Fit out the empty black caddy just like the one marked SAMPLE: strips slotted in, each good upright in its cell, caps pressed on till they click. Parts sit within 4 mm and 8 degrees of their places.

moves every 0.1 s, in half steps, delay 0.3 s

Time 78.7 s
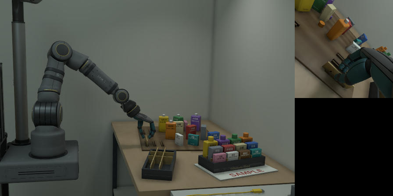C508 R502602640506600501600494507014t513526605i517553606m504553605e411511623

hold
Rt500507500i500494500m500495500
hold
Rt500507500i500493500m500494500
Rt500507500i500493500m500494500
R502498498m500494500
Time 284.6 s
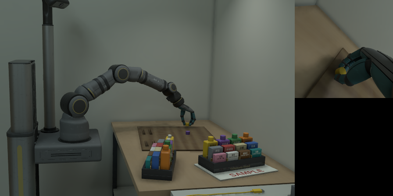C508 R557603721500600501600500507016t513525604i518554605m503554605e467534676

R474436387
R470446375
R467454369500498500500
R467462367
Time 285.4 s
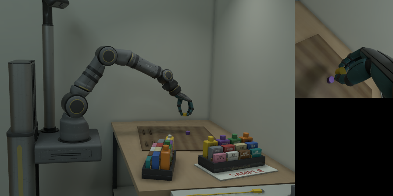C508 R549584686501600501600499508016t513525604i518554605m503554605e452512656

R466482363
R466484363
R466488363
R466490363
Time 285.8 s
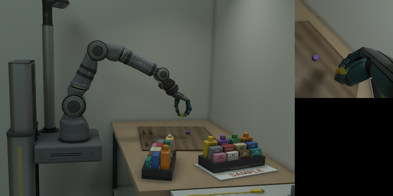C508 R544581666501600501600499509016t513525604i518554605m503554605e446508648

R468492363500498500500
R468492363
R468496363
R466496363
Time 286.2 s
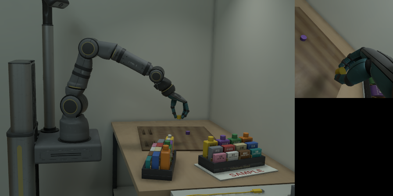C508 R537578639500600501600500509016t513525604i518554605m503554605e438505641

R466498363498498502500
R466500365
R469504371
R471508381
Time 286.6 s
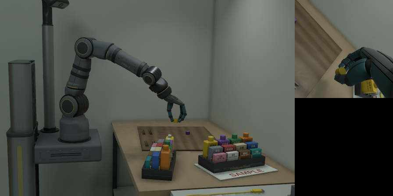C508 R531578616501600501599499510016t513525604i518554605m503554605e437505637

R475512398
R480514420
R489512451
hold
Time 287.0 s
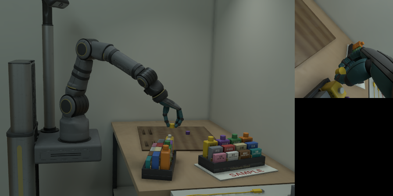C508 R526579595500600501599500511016t513525604i518554605m503554605e440507631

hold
hold
R502500500500498500500
hold
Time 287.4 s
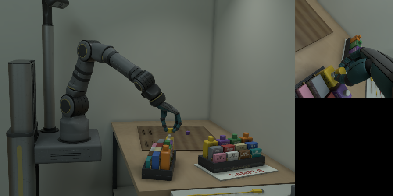C508 R524580589500600500599500511016t513525604i518554605m503554605e441508629

R500502500
R496506503
R497510505
R498512502
R502512500
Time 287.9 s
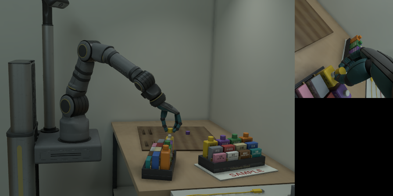C508 R524580589500600500599500512016t513525604i518554605m503554605e441508629

R504512497
R504510499
R502508500
hold
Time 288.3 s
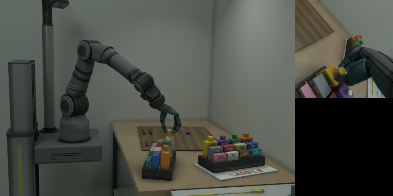C508 R524582589500600500599500512016t513525604i518554605m503554605e441508629

hold
hold
hold
hold
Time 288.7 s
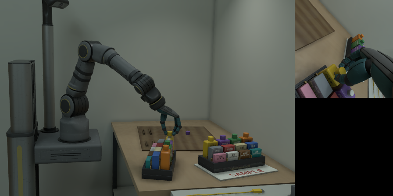C508 R524584589500600501599500512016t513525604i518554605m503554605e442508628

hold
R502502502
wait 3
R500504500
R500508500
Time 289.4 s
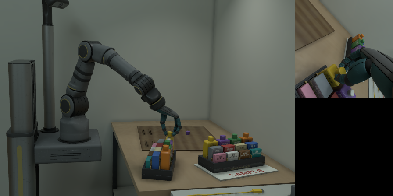C508 R524584589500600500599500512016t513525604i518554605m503554605e442508628

hold
hold
hold
hold
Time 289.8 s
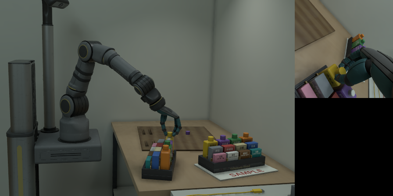C508 R524585589500600500599500512016t513525604i518554605m503554605e442508628

Rt500501500i500499500
Rt500499500i500499500m500499500
Ri500501500m500501500
Rt500498500i500502500m500502500
Rt500498500i500503500m500503500
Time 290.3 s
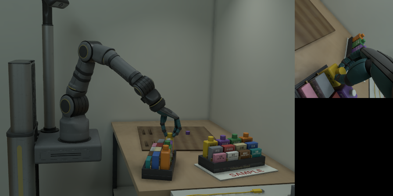C508 R524585589500600500599500512016t513525605i518554605m503554605e442508628

Rt500496500i500504500m500504500
Rt500495500i500505500m500505500
hold
Rt500497500
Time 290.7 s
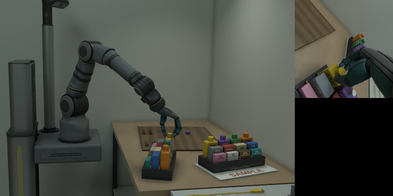C508 R524585589500600500599500512021t512523605i518556605m503556605e442508628

hold
R502492500
R502476500
R506464511500498500500
R510462531500494500500
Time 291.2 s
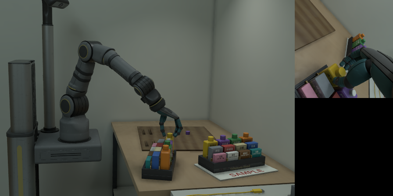C508 R524585589500600500599500512030t512518605i518561605m503561605e442508628

R519470560500488500500
R526480585500482500500
R533488606500476500500
R537494618502474500500
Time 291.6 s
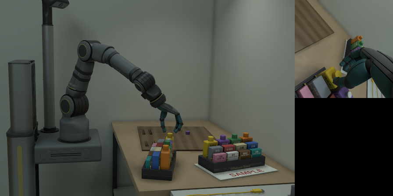C508 R525580592500600501599500514030t512518605i518561605m503561605e441507630

R538498624500472500500
R538500626500472500500
R539504628500472500500
R540508626502472500500
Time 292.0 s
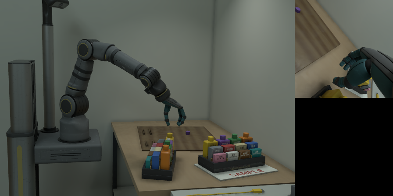C508 R531578610500600501596500527030t512518605i518561605m503561605e441507634

R540510626502472500500
R540512626500472500500
R538516626500472500500
R538520624500472500500
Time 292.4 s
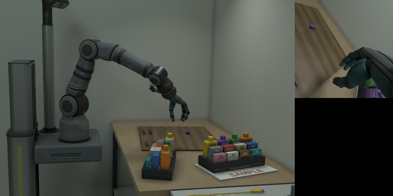C508 R536578629500600500591500540030t512518605i518561605m503561605e443507636

R538524622502474498500
R540528622502474498500
R537534620500474498500
R537542618500474500500
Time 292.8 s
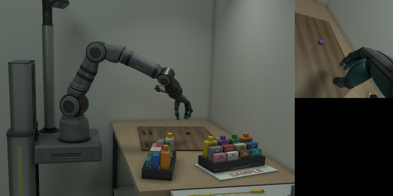C508 R543581650499600500583501555030t512518605i518561605m503561605e449509638

R534550608500476500500
R530560595502480500500
R522564572502484498500
R515566546500490498500
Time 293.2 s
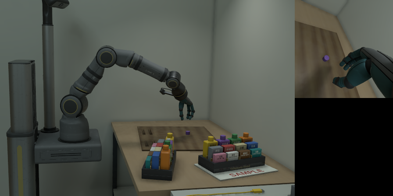C508 R549586671500600500574500568030t512518605i518561605m503561605e459515642

R508552525500494500500
R503530510
hold
hold
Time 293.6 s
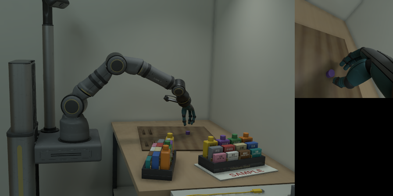C508 R554598686500600500566500575030t512518605i518561605m503561605e469523646

hold
hold
hold
hold
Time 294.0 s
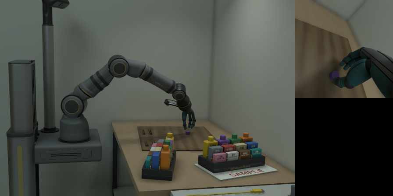C508 R554601686500600500565500576030t512518605i518561605m503561605e470524646

hold
R500510498500500498500
R498518498
R498526498
R500524498
R500524498
R500520500
R500514500
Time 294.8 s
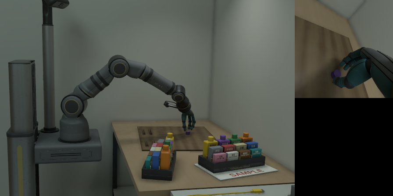C508 R554604686500600500566500576030t512518605i518561605m503561605e470525645

hold
hold
hold
Rt500504500i500497500m500498500
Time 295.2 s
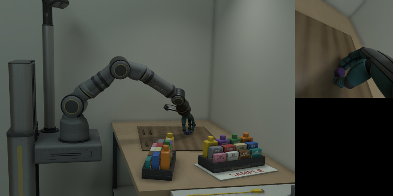C508 R554607686500600500566500576030t512518605i518561605m503561605e471526645

Rt500506500i500495500m500495500
hold
Rt500505500i500495500m500495500
Rt500504500i500495500m500495500
Rt500505500i500495500m500495500
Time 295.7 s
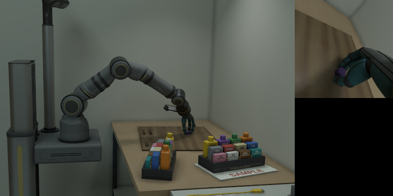C508 R554607686500600500566500576022t512523605i518557605m503557605e471526645

Rt501500500m500497500
Rt501503499i499499500m501500500
R500498498i499499499
R500484498
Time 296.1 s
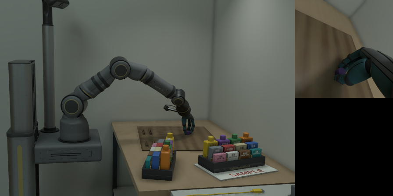C508 R554607686500600500565500576016t512525605i518553606m503553606e471526645

R499466496t500503499
R498444488
R495430477
R487418453
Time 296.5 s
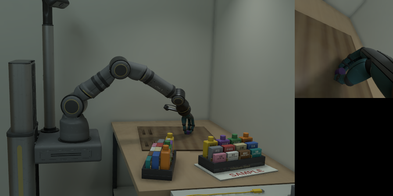C508 R554605686500600500565500576016t513525605i518553605m504554606e471525645

R480414432
R475420409
R470428393500498500500
R467440384
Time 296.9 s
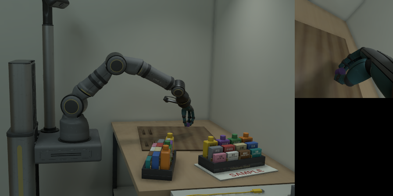C508 R552593680501600500566499576016t513525604i518553605m504554606e465519643

R464448378
R464458374
R463466372500498502500
R463472372
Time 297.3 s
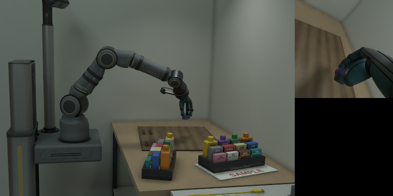C508 R548582664501600500565499576016t513525604i518553605m504554606e458515638

R463476370
R463480370500498500500
R465484368
R463490368
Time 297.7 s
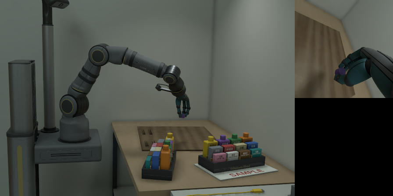C508 R540576639501600500564499577016t513525604i518553605m504554606e451511631

R463494368
R463496368500498502500
R463498370
R463504370
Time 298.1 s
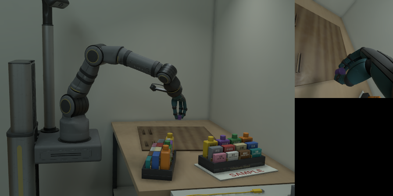C508 R534574616501600501564499577016t513525604i518553605m504554606e449512625

R463508372500498500500
R466516378
R470520389
R475528411
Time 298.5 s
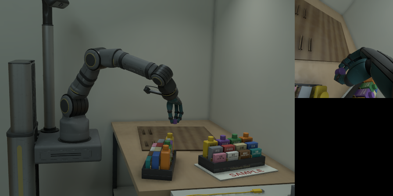C508 R528574594501600501563499578016t513525604i518553605m504554606e451517617

R480532434
R489526463
hold
R499504496498500500500
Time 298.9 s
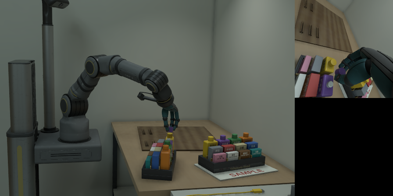C508 R523578577501600501562499578016t513525604i518553605m504554606e453524608

hold
hold
R502498502
hold
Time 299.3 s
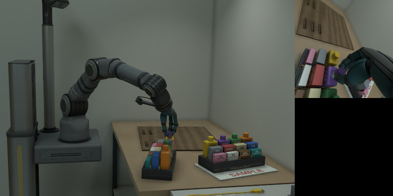C508 R522580575501600500562499578016t513525604i517553605m504554606e453525607

R500502502
R498508500
R498512500
R500512500
R502510502
R504510501
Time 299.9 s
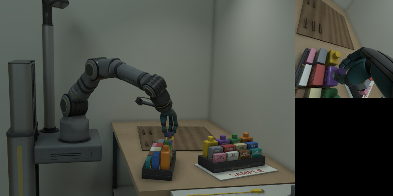C508 R522581575501600500562499578016t513525604i518553605m504554606e453525607

R504508501
R502508502
hold
hold
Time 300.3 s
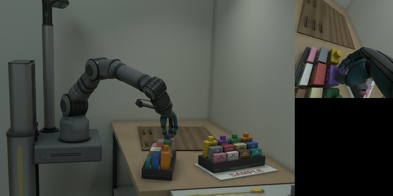C508 R522583575501600500562499578016t513525604i518553605m504554606e453525607

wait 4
R500500502
hold
hold
hold
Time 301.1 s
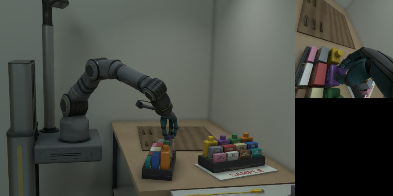C508 R522584575501600500562499578016t513525604i517553605m504554606e453525607

R502504502
R502508502
hold
hold
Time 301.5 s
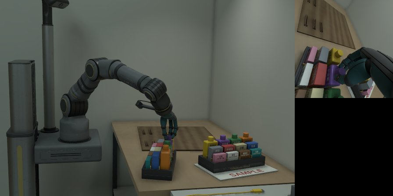C508 R522584575501600500562499578016t513525604i517553605m504554606e453525607

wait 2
Rt500501500i500499500
Rt499500500i500499500
Rt500499500i500501500m500501500
Rt500498500i500502500m500502500
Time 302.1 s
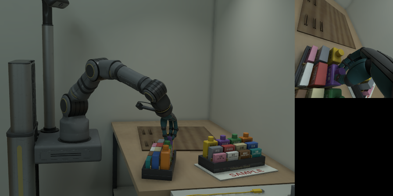C508 R522585575501600500562499578016t513525604i517553605m504554606e453525607

Rt500498500i500503500m500503500
Rt500497500i500504500m500504500
Rt500495500i500505500m500506500
Ri500504500m500504500
